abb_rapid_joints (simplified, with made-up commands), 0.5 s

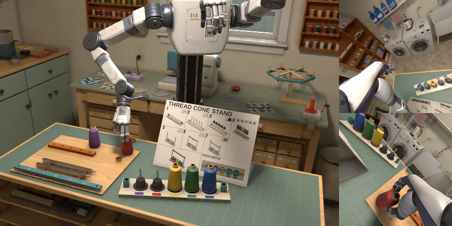R joints -41 58 -7 118 0 -40 65, 314 -382 99, 0 0 -100, 99 -17 0, 53, tips 15 12 125, 24 81 126, 7 80 126, -10 40 66, -21 39 59. L joints 111 2 -77 78 72 -98 73, 557 -96 635, 0 0 -100, -100 0 0, 96, tips 15 12 123, 21 -106 124, 4 -106 125, -13 -107 122, -28 -104 102. Torso joints 925. Base. Camera 1734 -419 840, -90 15 -40, 16 99 2
T_ROB_R: MoveAbsJ [-41.2,57.5,-7.1,118.2,-0.2,-39.6,65.3], v10, fine, tool0;
T_ROB_R: g_MoveTo 53.2;
T_ROB_R: Set_thumb [15.2,12.1,124.6];
T_ROB_R: Set_index [23.9,80.9,125.7];
T_ROB_R: Set_middle [6.5,79.8,125.6];
T_ROB_R: Set_ring [-9.9,40.2,66.0];
T_ROB_R: Set_little [-21.5,39.3,59.4];
T_ROB_L: MoveAbsJ [111.0,1.8,-77.2,77.6,71.6,-98.1,72.7], v10, fine, tool0;
T_ROB_L: g_MoveTo 96.0;
T_ROB_L: Set_thumb [15.1,12.0,123.1];
T_ROB_L: Set_index [21.1,-105.7,124.2];
T_ROB_L: Set_middle [4.0,-106.2,125.3];
T_ROB_L: Set_ring [-12.5,-106.9,121.6];
T_ROB_L: Set_little [-28.1,-104.4,102.2];
Set_torso [924.8];
Set_base [0.0,0.0,0.0];

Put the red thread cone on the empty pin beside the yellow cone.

T_ROB_R: MoveAbsJ [-39.7,55.7,-8.6,115.9,-1.3,-38.4,64.5], v30, fine, tool0;
T_ROB_R: g_MoveTo 28.2;
T_ROB_R: Set_thumb [15.3,18.7,124.6];
T_ROB_R: Set_index [23.9,72.5,125.7];
T_ROB_R: Set_middle [6.5,70.1,125.6];
T_ROB_R: Set_ring [-9.9,40.3,65.5];
T_ROB_R: Set_little [-21.0,39.4,58.8];
